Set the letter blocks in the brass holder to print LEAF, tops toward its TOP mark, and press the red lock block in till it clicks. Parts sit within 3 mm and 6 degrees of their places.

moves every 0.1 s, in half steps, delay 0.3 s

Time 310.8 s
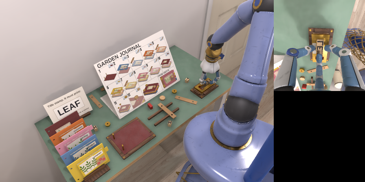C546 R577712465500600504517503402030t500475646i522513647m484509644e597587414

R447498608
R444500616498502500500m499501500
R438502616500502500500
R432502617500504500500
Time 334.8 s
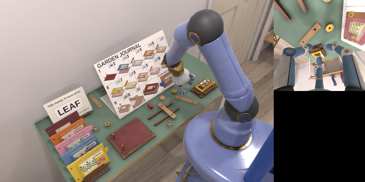C546 R542707450529592524495476597044t500469646i526515647m474515647e542585388

R467498488473422490500
R467500486473422492500
R467500486474422494500
R467498488476422494500
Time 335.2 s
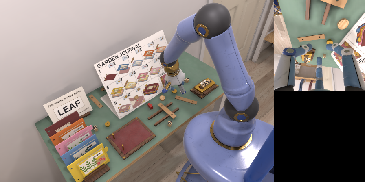C546 R535707447524595520442498581044t500469646i526515647m474515647e546584392

R467498488478420494500
R465500488478420496500
R465500488478420497500
R465500486480420497500
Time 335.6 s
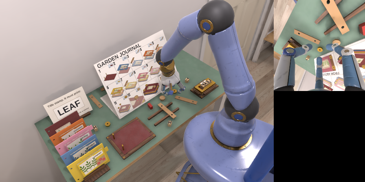C546 R528707445519597516407512535044t500469646i526515647m474515647e549584395

R465500486482418497500
R463500486482418499500
R463500486484420501500
R461500487486420503500
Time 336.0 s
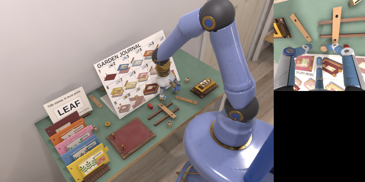C546 R520707442513599511405516474044t500469646i526515647m474515647e550584399

R461500485486418503500
R459502485488418503500
R455504485488418505500
R457508483490424505500
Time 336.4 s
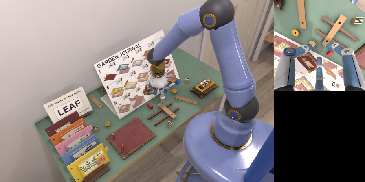C546 R511708439507600506436509424044t500469646i526515647m474515647e551585402

R459512485492432505500
R465514486494444504500
R471516490496458504500
R479516491496470504500
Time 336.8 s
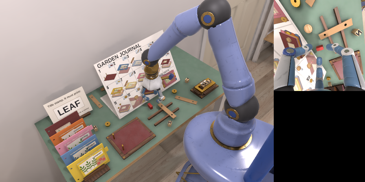C546 R503709436503600502479503402044t500469646i526515647m474515647e550587407

R485512493498480504500
R492506499500490502500
hold
R500500500
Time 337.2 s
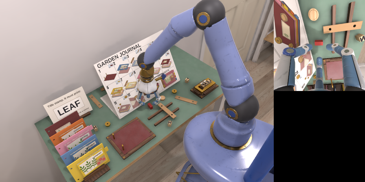C546 R498712434501600500503500400044t500469646i526515647m474515647e548590411

hold
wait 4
R500504500
R500510500
R500518500498502500500
